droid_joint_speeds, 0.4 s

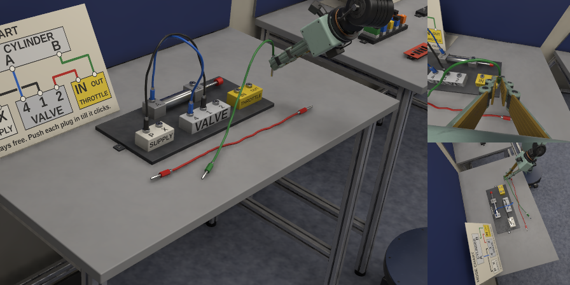R joints 27 35 132 -101 43 160, 516 -493 157, -4 -72 -69, -100 2 3, 12. Torso joints 155. Camera 1991 543 977, -65 -55 -52, -68 73 8

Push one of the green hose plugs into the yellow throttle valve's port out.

[0.16, 0.18, -0.19, -0.14, -0.03, 0.00, 1.00, 0.000]
